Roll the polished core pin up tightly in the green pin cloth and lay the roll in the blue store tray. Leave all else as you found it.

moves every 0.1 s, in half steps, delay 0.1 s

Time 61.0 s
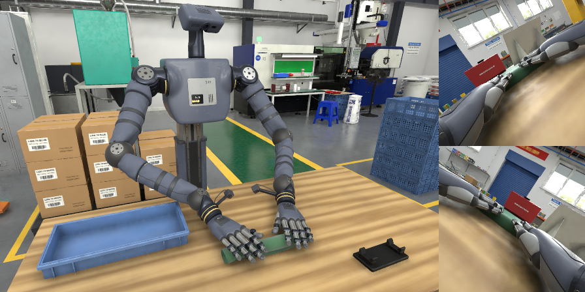C520 R516635385540583462546446430028t555604574i527642598m504653603r482643600l460624583e414578440 L546636396488584446498554584029t557397574i527357598m504347602r483357599l460377585e569587517

R515508463m500500499r501500500 L517504463t495498500i499500500
R512508468m500500498r500501498 L514506467t499500500r500499499
R508510475t500499502m500500497r500502497 L512506474r500498498
R504510484m500505491r500503496 L509508485t499501502i500499499r500498497
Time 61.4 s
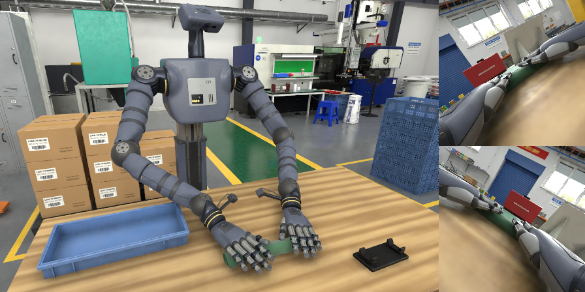C520 R519635378541583463546446430027t555605572i527644597m504650607r482641602l460623585e419577439 L549635389488583446498554584028t556395573i526357598m504347602r482358600l460377585e568584509

Rt501498504r500503497 Lt499501503i501499499
Rm500502498 L503508497
Rt500498504m500499503 Lt498501504
R501510498t499498504m500498504 L503506497t497501504
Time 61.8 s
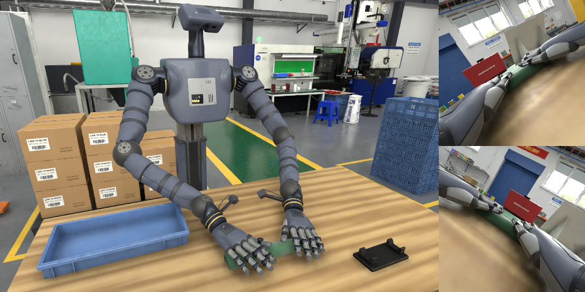C520 R519635376541583463546446430029t556605573i527644597m504654599r482645597l460623585e420577439 L549635387487583446498554584029t557396572i527356597m504347602r482356598l460377585e568583507

R501498498t501497504m500499502 L504490499
R500482498t500497504 L504474499t496501504
R500470498t500498503m500501500 L504460499
R502462500e488472478 L503452503t501500499
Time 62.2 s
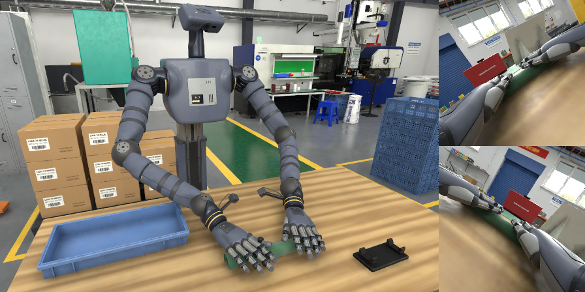C520 R519634376541584463546446429030t556603576i527644597m504653602r482645597l460623585e419576438 L550633387488584447498553585030t554397576i527356597m504347602r482356597l460377585e570582508

R505460503t500502498 L509452520502500500500t502499497
R506460500503502503500m500501498 L516458537506502499500
R513462501510508508500 L527462557509502496500
R519464501518512514500 L535464574513502495500
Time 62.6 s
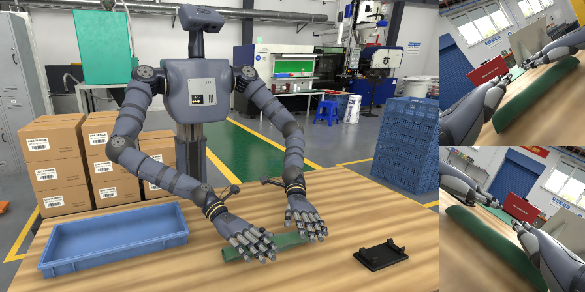C520 R520625376540584464546448429030t556603575i527644597m504654602r482645597l460623585e417570434 L552623391488585449498552586029t555396575i527356597m504347602r482356597l460377585e580576511

R524466504521512517500m500501498 L540466585515504494500e575430553
R524468504521512517500m500501498 L541462587515504494500e570424554
R522470505521514517500m500502497 L541462589515502494500e562422558
R522470505521514517500 L539462587515504494500
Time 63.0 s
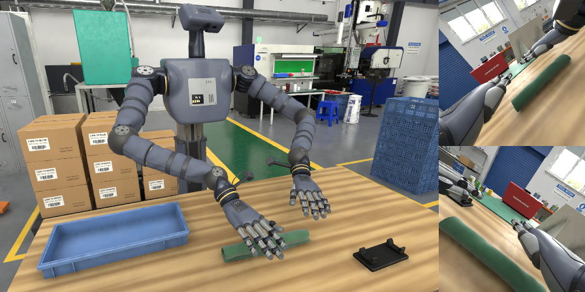C520 R524618377527593473544463418028t556604575i527644597m504651605r482645597l460623585e424560427 L560615409492590457502543590029t555396574i527356597m504347602r482356597l460377585e595562523

R524468504521514517500m500503496 L541462587515504494500
R523468502520514515500 L540462585515504494500
R525468502520514515500e557462496 L537466579513502495500
R523470502519514516500 L532470568511502495500
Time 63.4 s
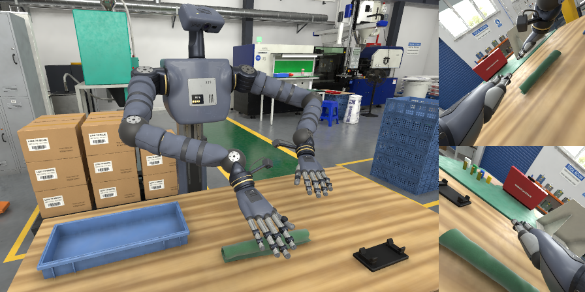C520 R528612378513598486538482409028t556604575i527644597m504651606r482645597l460623585e435553425 L569607428495594467506533594029t555396574i527356597m504347602r482356597l460377585e605547537

R521474503516512514500 L526478551510502498500
R515480502516508513500 L517484533508502498500
R508488500510504508500 L508492515
L501498504
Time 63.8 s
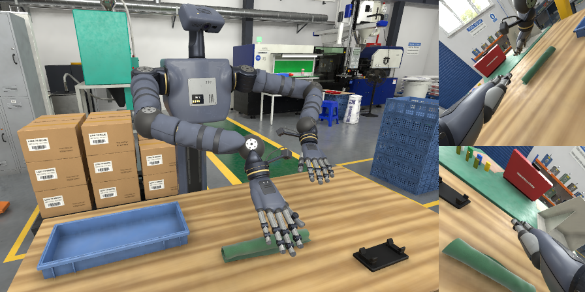C520 R532607379501600499531499405028t556604575i527644597m504651606r482645597l460623585e447547426 L574602440498596473507527596029t555396574i527356597m504347602r482356597l460377585e607538547

hold
hold
hold
hold
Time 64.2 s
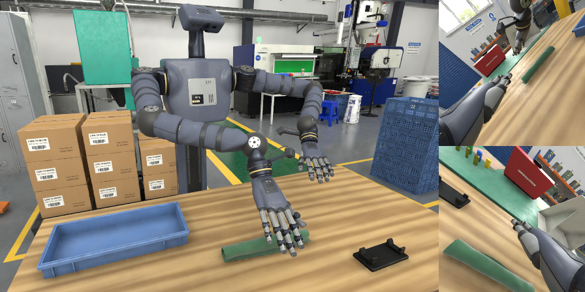C520 R533606379500600500531500405028t556604575i527644597m504651606r482645597l460623585e448546426 L574602441498597474508526596029t555396574i527356597m504347602r482356597l460377585e607537547

hold
R500502500
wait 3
Rt503498500i500498502
Rt518481511i499490510m501499501r501491508l500499502
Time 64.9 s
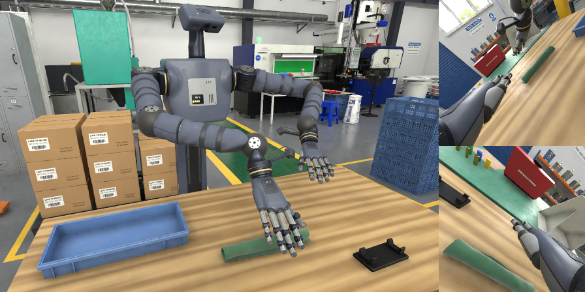C520 R533606379500600500531500405028t556604575i527644597m504651606r482645597l460623585e448546426 L574602441498597474508526596029t555396574i527356597m504347602r482356597l460377585e607537547

Rt521453530i498477520m501486511r502455523l502483513
Rt499425543i497469522m502466517r506411505l511440515
Rt456412538i498478514m501464513r507413465l517421485
Rt442430520i499485508m501476505r505448451l514442459
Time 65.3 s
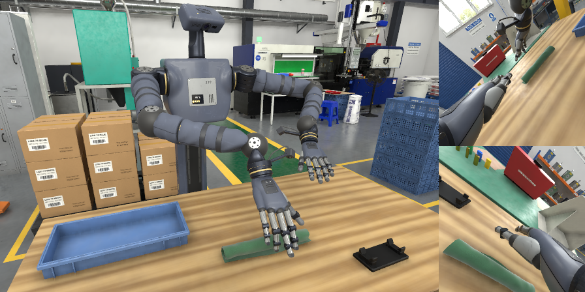C520 R533606379500600500531500405053t576559604i525621616m505633621r485592620l465597602e448546426 L574602441498597474508526596029t555396574i527356597m504347602r482356597l460377585e607537547

Rt461461503m500490500l511480465
Rt484483497m500496500l504498486
Rt492494498r500500494l502500495
R500508506t494509500i500488501m500491500l501500496
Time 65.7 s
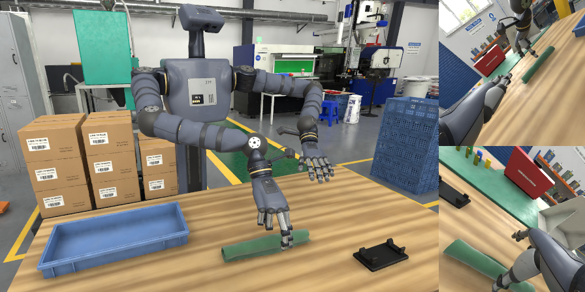C520 R533606379500600500531500405096t521490624i524607624m506607625r490540571l478539564e448546426 L574602441498597474508526596029t555396574i527356597m504347602r482356597l460377585e607537547

R496522517t496514501i500485501m500487500
R496532524t498514500i500487500m500488500r500500499
R497534519t499510500i500495500m500488500
R497532513t500506500i500494500m500495500
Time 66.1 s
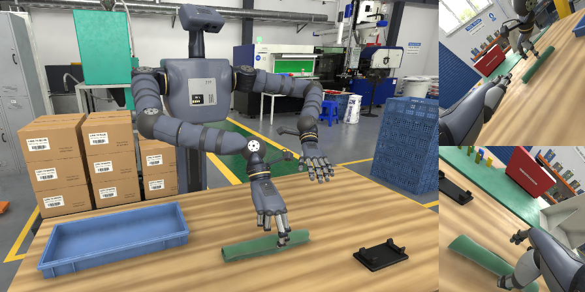C520 R532610382500600500531500405076t515502624i524591625m506595625r490540567l479539560e447549426 L574602441498597474508526596029t555396574i527356597m504347602r482356597l460377585e607537547

R500528506m500495500 L502500500
R499528504t500504500i500499500m500499500r500500499
R498528500498500500500t500511500i500497501m500495500r500500498l500501498
R500526500t500502500i500498500m500499500r500500499l500501500
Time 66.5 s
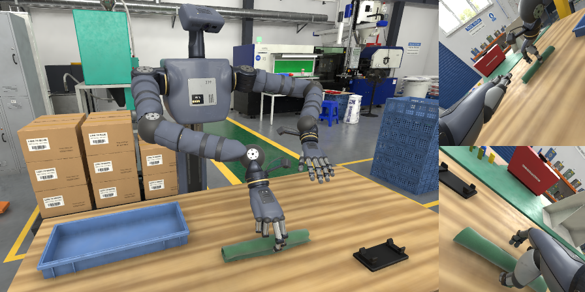C520 R532617384500600500531500405063t515508624i524586625m506588625r490540566l479539560e447552428 L575602441498597474508526596029t555396574i527356597m504347602r482356597l460377585e607537547

R500526502t500497500i500499500m500499500l500500501e505506505
R500518500t500494500r500500501
hold
R500502500
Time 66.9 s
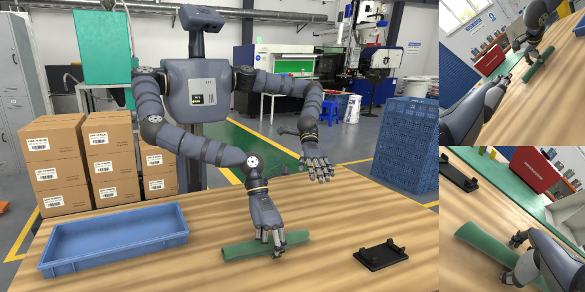C520 R532622384500600499531500405060t515510624i524585626m506586625r490540566l479539560e448554429 L575602441498597474508526596029t555396574i527356597m504347602r482356597l460377585e607537547

hold
hold
Rt500505500i500495500m500495500
hold
Rm500495500
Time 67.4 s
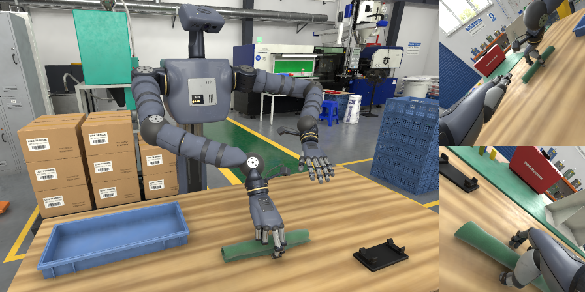C520 R532622384500600500531500405058t515510624i524582626m506583625r490540566l479539560e449554429 L575602441498597474508526596029t555396574i527356597m504347602r482356597l460377585e607537547

Rt500504500i500495500m500495500
Rt500504500i500495500m500495500
Rt500504500i500495500m500495500
Rt500504500i500495500m500495500
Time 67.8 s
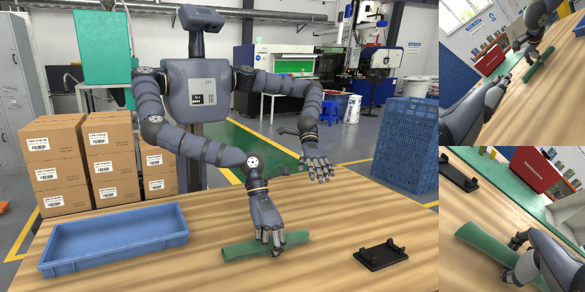C520 R532622384500600500531500405047t515514625i524576626m506577625r490540566l479539560e449554429 L575602441498597474508526596029t555396574i527356597m504347602r482356597l460377585e607537547

Rt500504500i500494500m500495500
Rt500505500i500494500m500495500
Rt500505500i500494500m500495500
Rt500505500i500494500m500495500
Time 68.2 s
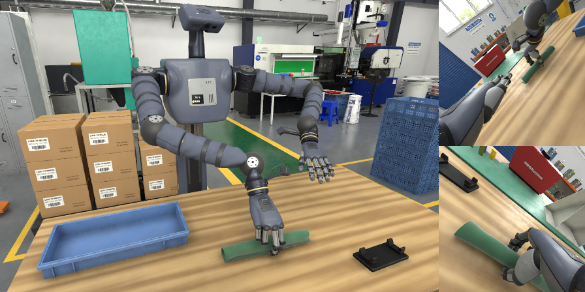C520 R532622384500600500531500405037t515518625i524570626m506570625r490540566l479539560e448554429 L575602441498597474508526596029t555396574i527356597m504347602r482356597l460377585e607537547

Rt500505500i500494500m500495500
Rt500506500i500493500m500495500
Rt500506500i500493500m500495500
Rt500507499i500493499m500495500
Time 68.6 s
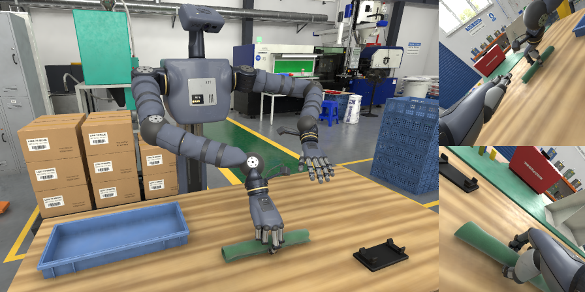C520 R532622384500600499531500405026t515522625i524563626m506564625r490540566l479539560e448554429 L575602441498597474508526596029t555396574i527356597m504347602r482356597l460377585e607537547

Rt500508499i500492499m500495500
Rt500504499i499496499m500494500
Ri499497499m500494499
Rm500493499
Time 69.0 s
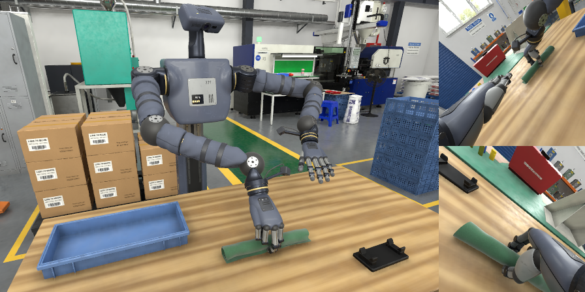C520 R532622384500600499531499405024t515521625i524561626m506561626r490540566l479539560e448554429 L575602441498597474508526596029t555396574i527356597m504347602r482356597l460377585e607537547

Rt501512498i499493498m500495498l500500499
Rt502524494i498488496m500490495r500500498l500500498
Rt503535489i497483494m499485492r500500497l501500497
Rt503537487i497482493m499484492r500500497
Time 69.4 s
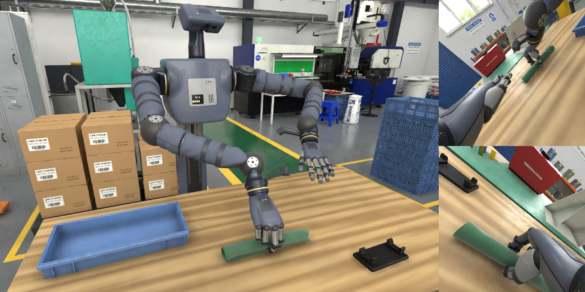C520 R532622384500600499531499405023t515521625i524559626m507559626r490540565l479539559e449554429 L575602441498597474508526596029t555396574i527356597m504347602r482356597l460377585e607537547

Rr500500497l501501497
Ri496482493r500500497
Rt503537487i495482493m498483492r500500497l500500498
Rt504538487i495481493r500500497l500500498
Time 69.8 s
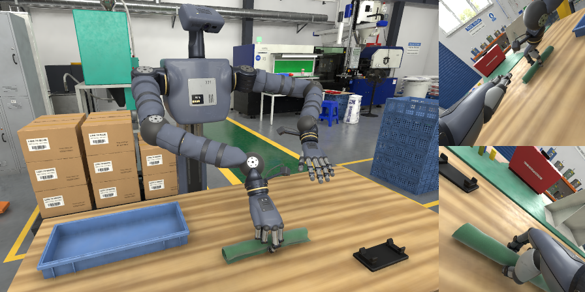C520 R532622384500600499531499405022t515522625i525559626m508559626r491540561l479540555e448554429 L575602441498597474508526596029t555396574i527356597m504347602r482356597l460377585e607537547

R500494500m497483492l500500498
R498480500r500501497l500501498
R499462502i495481492m496482491l500501498
R498446507t505538486 L498498500
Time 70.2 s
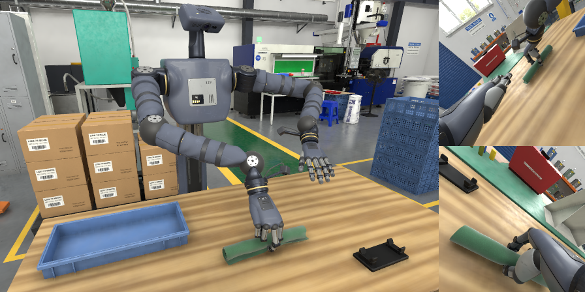C520 R532620384499600500531500405021t514522625i525558626m508560626r491540558l479540553e448554429 L575602440498597474508526596029t555396574i527356597m504347602r482356597l460377585e607537547

R493436514r499501499l500501499
R487432516i497480492
R477436516r499502499e466470482
R460446514e452474481
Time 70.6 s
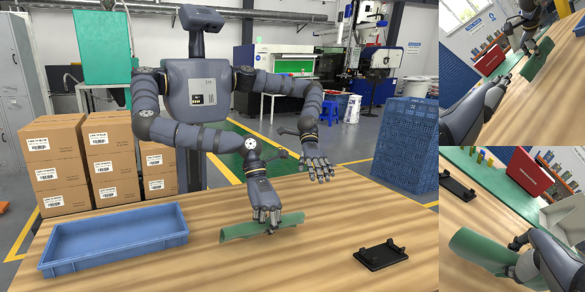C520 R530608387500600499531499405021t513522625i525558626m509560626r490541556l478541551e444549426 L575602441498597474508526596029t555396574i527356597m504347602r482356597l460377585e607537547

R438460510502498500500e433480482
R419476504t506539486m496481491e416484484
R407488501e407490491
R403494500500498500500e404494498
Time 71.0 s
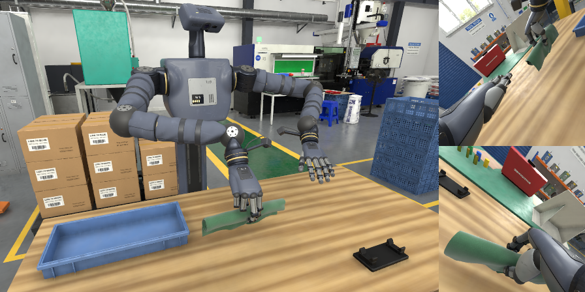C520 R516601388500600499532499405021t511523625i526557626m505560627r490543556l478542551e429545422 L575602440498597474508526596029t555396574i527356597m504347602r482356597l460377585e607537547

R405496500e406492503
R405496500502498501500e409490509
R405498502502498501500e411490515
R405496502e410490521
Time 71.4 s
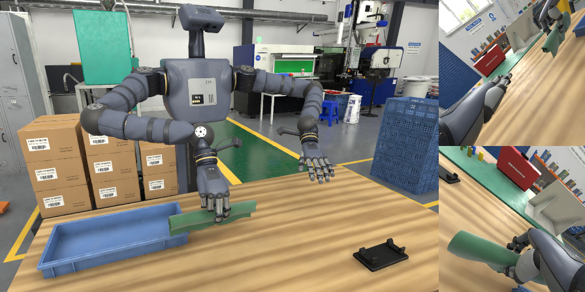C520 R495602388500600500533500406021t511522625i526557626m503560627r490543556l478542551e409544422 L575602440498597474508526596029t555396574i527356597m504347602r482356597l460377585e607537547

R405496502500498500500e411484525
R405496500
R405496500
R405496502502498501500
